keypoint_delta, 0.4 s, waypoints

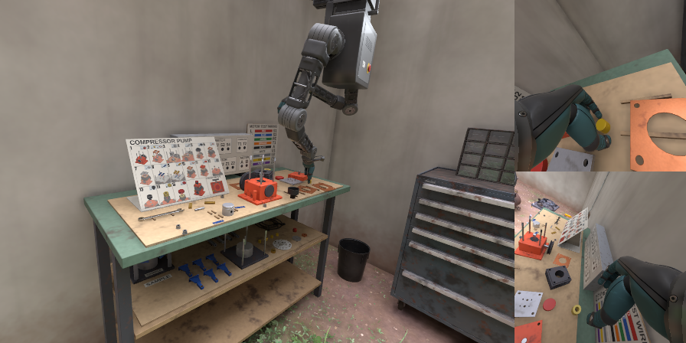R 192 21 1621, 0 100 -1, -96 0 -29, 60, tips 15 9 124, 21 84 126, 4 85 125, -12 85 122. L 344 399 1473, 0 100 0, -30 0 -95, 23, tips 15 -20 124, 15 -73 125, 6 -43 74, -10 -40 66. Base. Camera 425, 2 24 97, 100 -6 0

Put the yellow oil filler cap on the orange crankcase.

R500500500t500500500m500500500r500500500 L501500500502500507498500495t500495500i500504500m500500499r500500500
